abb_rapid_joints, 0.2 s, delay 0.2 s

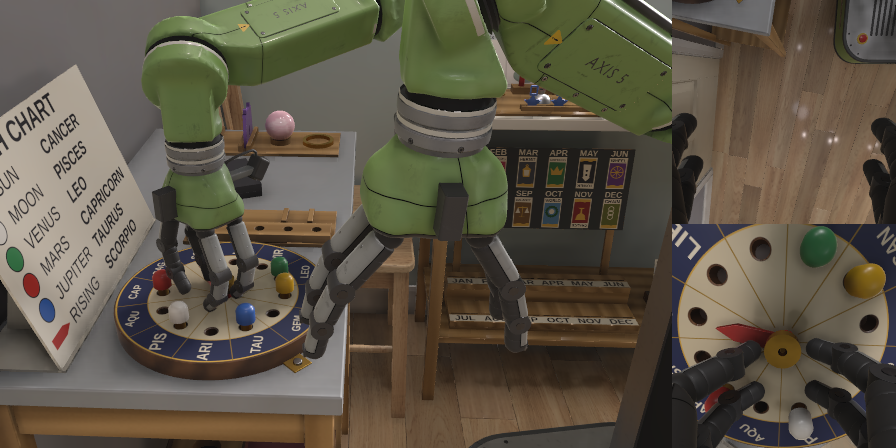R joints -24 55 0 26 151 95 47, 619 44 45, 0 0 -100, -62 78 0, 33, tips 18 -24 147, 18 25 147, -18 24 146, -18 -24 146. L joints 20 -22 73 66 120 153 97, 453 312 171, 5 -6 -100, -100 2 -6, 126, tips 18 74 147, 18 -74 147, -18 -74 147, -18 74 147. Torso joints 747. Camera 563 709 474, -12 -87 -47, -99 13 0
T_ROB_R: MoveAbsJ [-24.3,54.6,-0.4,25.6,150.9,95.5,47.0], vmax, fine, tool0;
T_ROB_R: g_MoveTo 33.3;
T_ROB_R: Set_thumb [18.0,-24.5,146.9];
T_ROB_R: Set_index [18.4,24.8,147.0];
T_ROB_R: Set_middle [-18.4,24.3,146.4];
T_ROB_R: Set_ring [-18.4,-24.1,146.5];
T_ROB_L: MoveAbsJ [19.9,-22.0,72.5,66.2,120.5,153.1,96.6], vmax, fine, tool0;
T_ROB_L: g_MoveTo 126.1;
T_ROB_L: Set_thumb [18.4,74.0,146.6];
T_ROB_L: Set_index [18.4,-74.1,146.5];
T_ROB_L: Set_middle [-18.4,-74.1,146.5];
T_ROB_L: Set_ring [-18.4,74.1,146.5];
Set_torso [747.4];

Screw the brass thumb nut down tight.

T_ROB_R: MoveAbsJ [-25.4,45.2,10.5,27.6,149.0,99.9,-7.9], vmax, fine, tool0;
T_ROB_R: g_MoveTo 33.7;
T_ROB_R: Set_index [18.4,24.9,146.9];
T_ROB_R: Set_middle [-18.4,24.4,146.4];
T_ROB_R: Set_ring [-18.4,-23.4,146.4];
